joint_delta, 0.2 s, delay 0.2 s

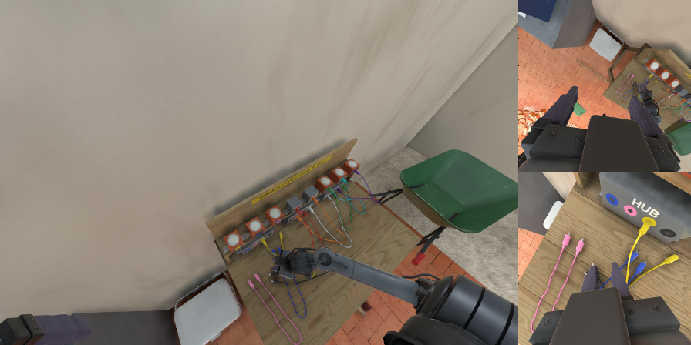R joints -23 34 -20 112 -30 -46 26, 300 -190 85, 32 25 -91, 64 -77 1, 25. L joints 162 43 -120 129 -77 53 -169, 321 210 653, 0 0 -100, 38 -92 0, 94. Torso joints 629. Base. Camera 221 -44 955, 50 -36 -79, -58 -81 0

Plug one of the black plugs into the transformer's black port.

R507530488508422526481500 B500500500
